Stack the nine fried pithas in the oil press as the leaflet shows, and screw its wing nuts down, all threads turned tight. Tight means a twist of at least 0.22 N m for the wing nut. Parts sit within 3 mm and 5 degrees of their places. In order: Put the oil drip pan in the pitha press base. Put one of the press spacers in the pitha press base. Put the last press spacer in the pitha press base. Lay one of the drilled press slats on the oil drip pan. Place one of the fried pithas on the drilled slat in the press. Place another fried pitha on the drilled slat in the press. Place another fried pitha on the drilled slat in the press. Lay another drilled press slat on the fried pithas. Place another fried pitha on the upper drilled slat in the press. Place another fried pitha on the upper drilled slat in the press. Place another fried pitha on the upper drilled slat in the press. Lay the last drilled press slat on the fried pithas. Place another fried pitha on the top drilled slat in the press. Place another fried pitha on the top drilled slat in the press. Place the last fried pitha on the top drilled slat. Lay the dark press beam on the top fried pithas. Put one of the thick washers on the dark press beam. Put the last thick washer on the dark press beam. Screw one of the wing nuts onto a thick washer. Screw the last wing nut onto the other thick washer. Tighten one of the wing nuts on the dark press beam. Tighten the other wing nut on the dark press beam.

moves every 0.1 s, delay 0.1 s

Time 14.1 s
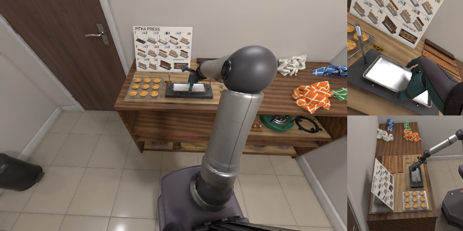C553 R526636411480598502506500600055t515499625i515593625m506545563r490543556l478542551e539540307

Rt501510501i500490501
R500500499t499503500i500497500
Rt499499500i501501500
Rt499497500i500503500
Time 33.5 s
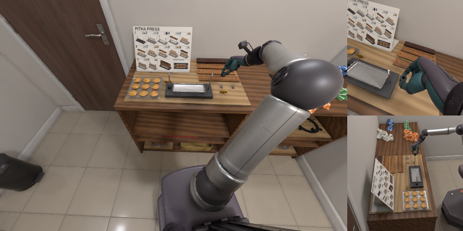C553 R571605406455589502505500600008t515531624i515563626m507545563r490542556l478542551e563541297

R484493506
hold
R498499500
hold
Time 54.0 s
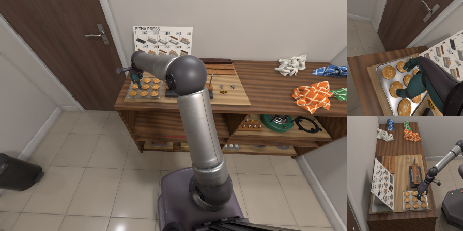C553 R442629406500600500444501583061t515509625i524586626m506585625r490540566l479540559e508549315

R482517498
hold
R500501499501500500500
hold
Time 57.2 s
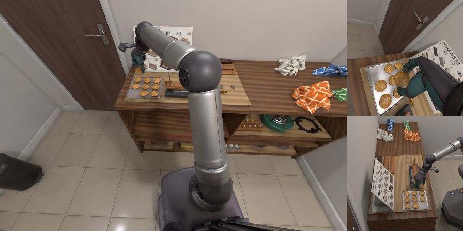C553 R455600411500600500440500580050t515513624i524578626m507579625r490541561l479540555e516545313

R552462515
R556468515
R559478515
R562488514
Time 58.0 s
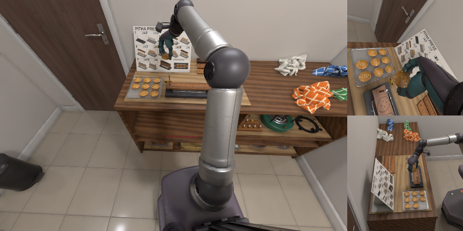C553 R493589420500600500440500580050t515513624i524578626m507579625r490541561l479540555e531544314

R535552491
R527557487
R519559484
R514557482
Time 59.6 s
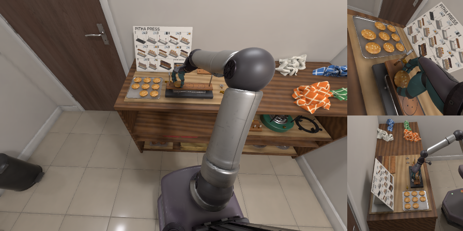C553 R508629411500600500440500580050t515513624i524578626m507579625r490541561l479540555e542543311

R500500499t500501500i500499500m500499500
Rt500499500i500501500m500501500
R500501499t500497500i500504500m500503500
Rt500495500i500506500m500506500
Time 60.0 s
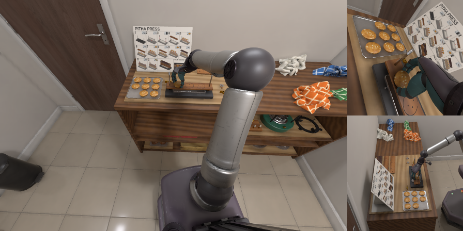C553 R508629411500600500440500580052t515512624i524579626m507580625r490541561l479540555e542543311

Rt500495500i500506500r500500502l500500502
Rt500498500
Ri500501500r500500502
R500497500r500500502l500500501
R499485501r500500502l500500501
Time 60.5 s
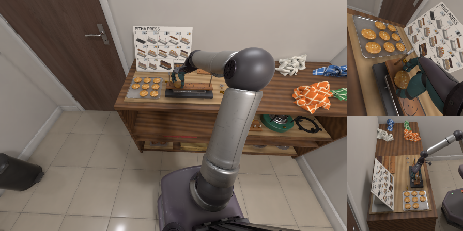C553 R508629411500600500440500580062t515508624i524585626m507585625r490541563l478540557e542543311

R497471503
R490457509r500500501
R481450515500499500500r500499501l501499501
R471448518
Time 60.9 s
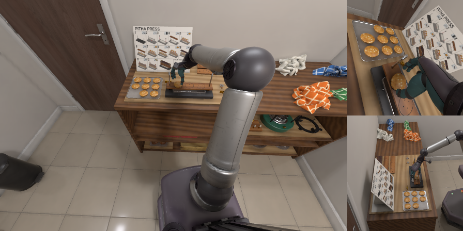C553 R507622413500600500440500580062t515508624i524585626m507585625r490541565l478540558e541542310

R463450517500498500500
R453460509500498500500
R446473501500498500500
R442495491500497500500
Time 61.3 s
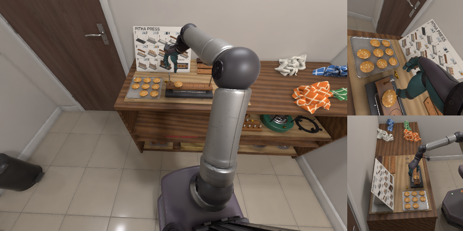C553 R493604419500600500438500579062t515508624i524585626m507585625r490540566l479539559e533544314

R442513484
R447529479500497500500
R451538478
R456545478500498500500
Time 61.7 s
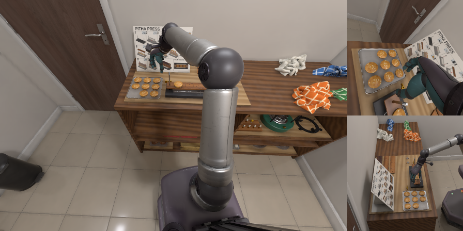C553 R475607415500600500436500577062t515508624i524585626m507585625r490540566l479539559e527544314

R459549479500498501500
R463551481
R466551484501498501500
R472545488
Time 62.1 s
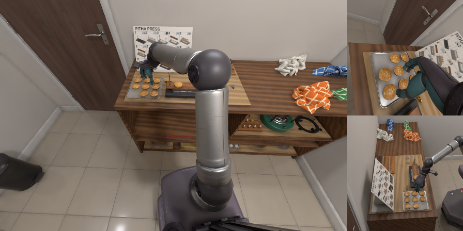C553 R460623408500600500434500575062t515508624i524585626m507585625r490540566l479539559e521546315

R478535491
R488521495500499500500
hold
hold
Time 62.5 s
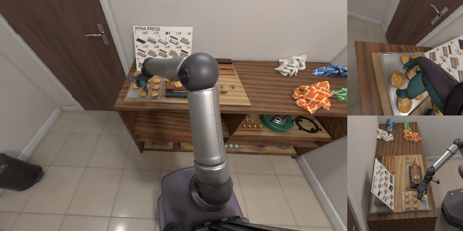C553 R452637405500600500433500574062t515508624i524585626m507585625r490540566l479539559e516549318

hold
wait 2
R501508500
R500515500
R500517499
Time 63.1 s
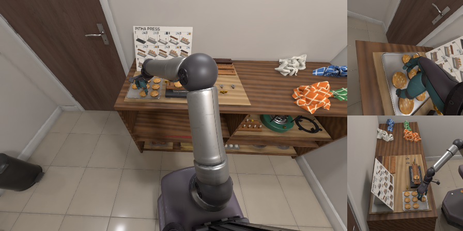C553 R451638405500600500433500574062t515508624i524585626m507585625r490540566l479539559e516549319

R501511499
hold
Rt500506500i500495500m500494500
Rt500502500i500499500m500499500
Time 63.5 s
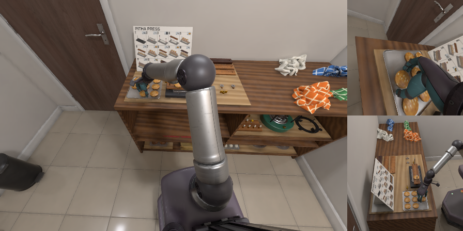C553 R451643405500600500433500574062t515508624i524585626m507585625r490540566l479539559e516551320

R501500499t500505500i500498500m500498500r500501498l500500499
Rt500504500i500495500m500495500r500501500l500500501
Ri500495500m500495500r500500501
Rt500499500i500495500m500499500
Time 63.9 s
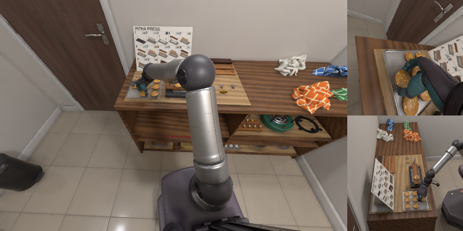C553 R451643405500600500433500574052t515513624i524580626m507580626r490541566l478539560e516551320

Rt500502500i500499500m500499500
Rt500505499m500498499r500500498l501500498
R501497500t500506499m500497499r500500497
R501487500i499498500r500500497l501500497
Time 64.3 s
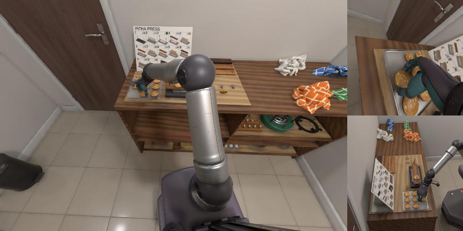C553 R451643405500600500433500574051t515513624i524579626m507580625r490540565l479539559e516551320

R502473500t500504500r500500497
R506457500l500500498
R512447500r500501498l500501498
R521443500
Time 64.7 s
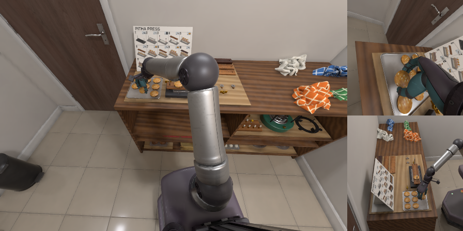C553 R452634405500600500433500574050t515514624i523579626m507579625r490540562l479539556e517549318

R529443501
R537447502
R543451503
R549457503
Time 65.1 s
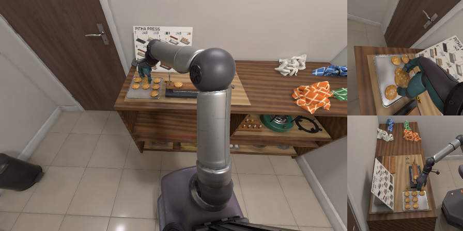C553 R462615406500600500433500574050t515514624i523579626m507579625r490541561l479540555e522543312

R553463503
R558470504
R561477504
R563486504
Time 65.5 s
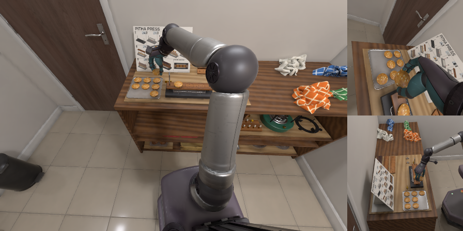C553 R480602407500600500433500574050t515514624i523579626m507579625r490541561l479540555e530540307

R564495504
R564506504
R562516504
R558527504
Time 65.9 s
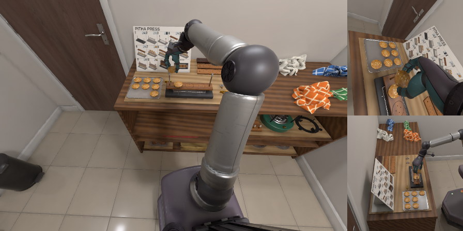C553 R502601409500600500433500574050t515514624i523579626m507579625r490541561l479540555e538538304

R553535503
R545542503
R538546502
R529543501
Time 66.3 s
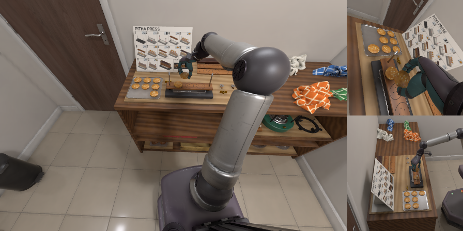C553 R519614410500600500433500574050t515514624i523579626m507579625r490541561l479540555e545540306

R521535500
R511521500
hold
hold
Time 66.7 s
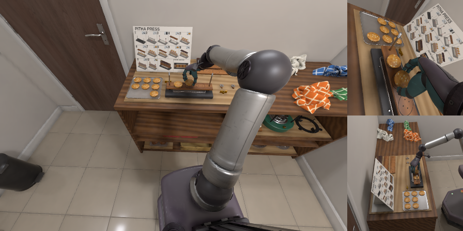C553 R526625410500600500433500574050t515514624i523579626m507579625r490541561l479540555e550543309

hold
R500505498
R500510498
R500511498
R501507499
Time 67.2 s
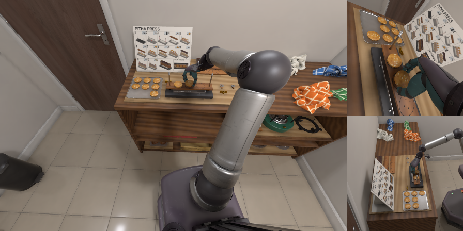C553 R526628410500600500433500574050t515514624i523579626m507579625r490541561l479540555e551544310

hold
Rt500503500i500499500m500498500
R500500499t500501500m500499500
Rt500499500i500501500m500501500
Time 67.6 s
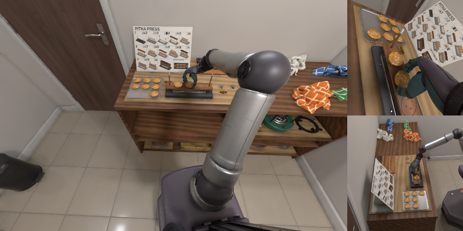C553 R526629410500600500433500574050t515514624i523579626m507579625r490541561l479540555e551544310

R500501499t500497500i500503500m500503500
R500500499t500495500i500506500m500506500
hold
Rm500503500r500500502l500500502
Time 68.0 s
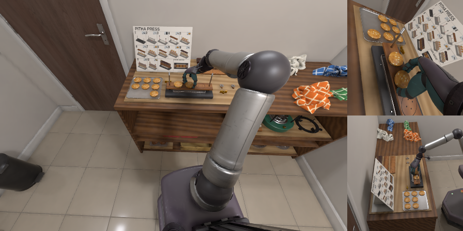C553 R526629410500600500433500574057t515511624i523582626m507582625r490541561l479540555e551544310

Rt500499500l500499503
R500497500r500500502
R500487502r500500502l500499502
R498475507r500500502
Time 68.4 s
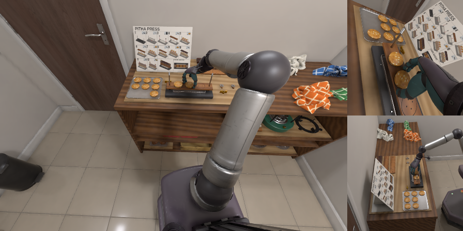C553 R526629410500600500433500574062t515508624i523585626m507585625r490541563l478540558e551544310

R490465516r500500502l500500501
R480462523
R466462521
R456464513
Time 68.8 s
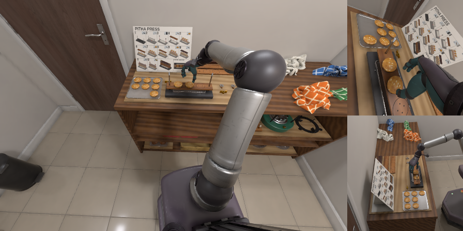C553 R523619415500600500433500574062t515508624i523585626m507585625r490541565l478539559e548544312

R447470499
R442478489
R441490482
R441501478
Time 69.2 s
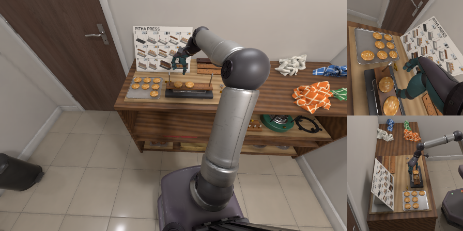C553 R507609417500600500433500574062t515508624i523585626m507585625r490541566l478539559e541544312

R443513477
R446523477
R451534479
R457541481
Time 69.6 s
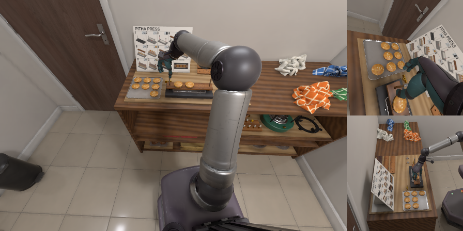C553 R484613409500600500433500574062t515508624i523585626m507585625r490541566l478539559e532541309

R464548485
R470550489
R478546492
R485537495
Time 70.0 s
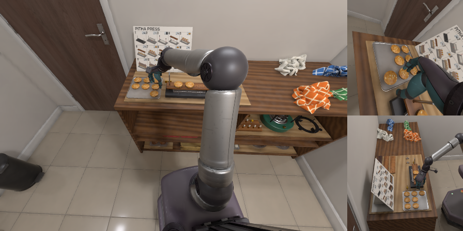C553 R473628405500600500433500574062t515508624i523585626m507585625r490541566l478539559e528543312

R492522497
hold
R500502499
hold
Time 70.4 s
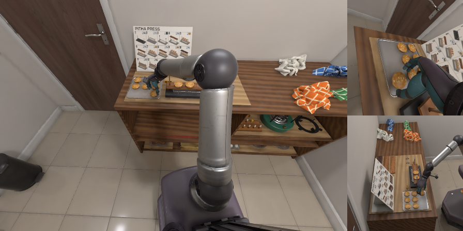C553 R469637404500600500433500574062t515508624i523585626m507585625r490541566l478539559e526545315

hold
R501508499
R501515499
R501516499
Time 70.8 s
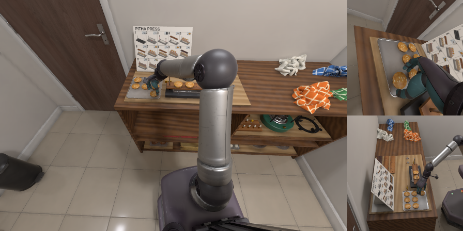C553 R469639404500600500433500574062t515508624i523585626m507585625r490541566l478539559e526546316

R501510500
hold
Rt500506500i500496499m500494500
R501500499t500511500i500490500m500489500
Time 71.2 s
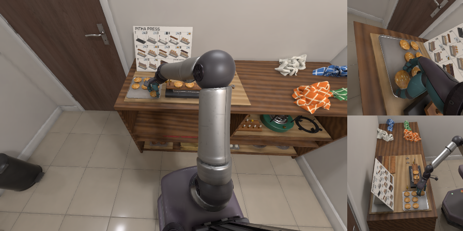C553 R469643404500600500433500574062t515508624i523585626m507585625r490541566l478539559e526547318

Rt500501500i500498500m500497500
R500500499t500504500i500499500m500499500r500500499l501500499
Ri500501500r500500497l501500498
Rt500505500i500499500m500498500l501500497
Ri500498500r500500497
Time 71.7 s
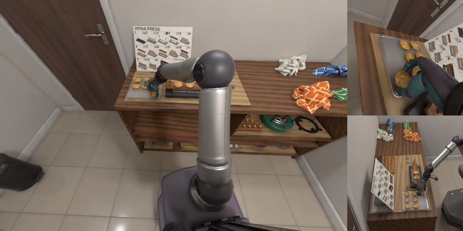C553 R468643404500600500433500574052t515513624i524580626m507580625r490541564l479539558e526547318

Rt500504500m500497500l500501498
R501498499t500505499m500497499r500501498
R502487497
R503474494
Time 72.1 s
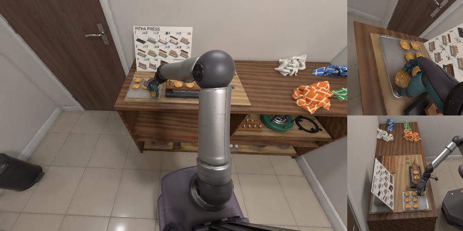C553 R468643404500600500433500574050t515514624i524580626m507580625r490541561l479540555e526547318

R508458488
R515450482
R526447480
R536449482
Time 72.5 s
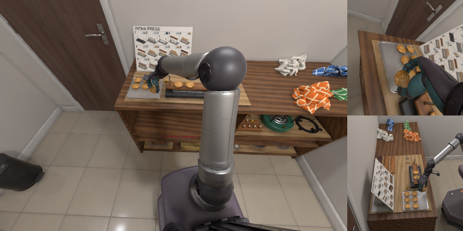C553 R471629400500600500433500574050t515515624i524580626m507580625r490541561l479540555e527542311

R546455486
R553462490
R559471494
R562478498
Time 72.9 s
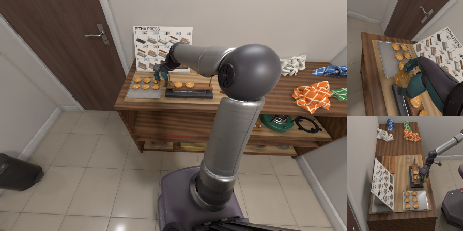C553 R487614395500600500433500574050t515515624i524580626m507580625r490541561l479540555e534536298

R565486502
R566493506
R566500509
R565506512
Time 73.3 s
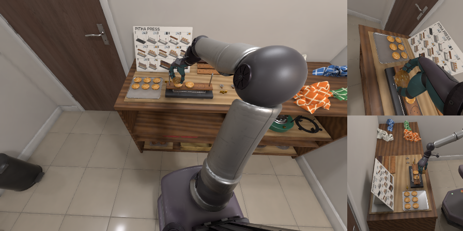C553 R509610396500600500433500574050t515515624i524580626m507580625r490541561l479540555e540534293

R563513516
R560519518
R555525521
R549529522
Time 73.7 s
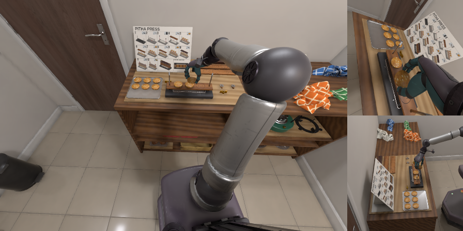C553 R530615402500600500433500574050t515515624i524580626m507580625r490541561l479540555e547537298

R539529521
R528525517
R516516510
hold
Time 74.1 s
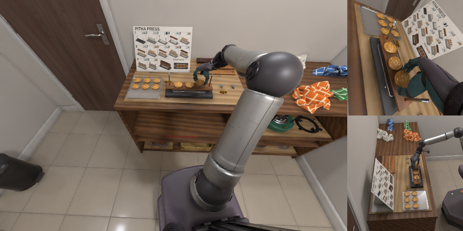C553 R543624408500600500433500574050t515515624i524580626m507580625r490541561l479540555e554543307

hold
hold
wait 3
R499499499
hold
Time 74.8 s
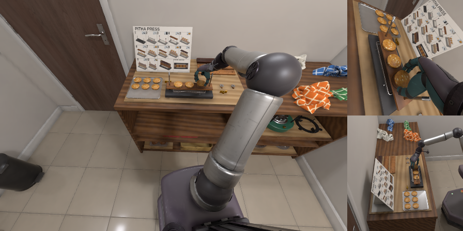C553 R544625409500600500433500574050t515515624i524580626m507580625r490541561l479540555e555544308

hold
hold
R500505500
R500510500
R500511500
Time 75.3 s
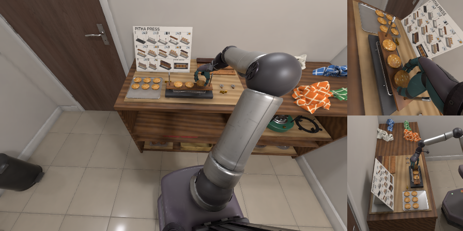C553 R544626409500600500433500574050t515515624i524580626m507580625r490541561l479540555e555544309

R500508499
hold
Rt501503500
R500500499t500501500i500499500m500499500
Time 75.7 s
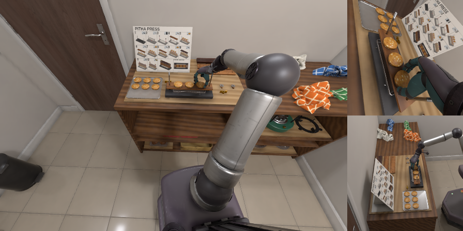C553 R544629409500600500433500574050t515515624i524580626m507580625r490541561l479540555e556545310

Rt500499500i500501500m500501500
R500500499t500497500i500504500m500504500
Rt500495500i500506500m500506500
Rm500504500
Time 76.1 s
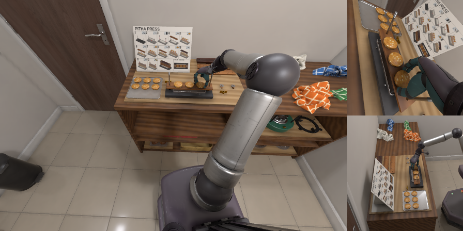C553 R544629409500600500433500574053t515513624i524581626m507581625r490541561l479540555e556545310

Ri500502500r500500502l500500502
Rl500499503
R500497499
R498488500r500500502l500499502
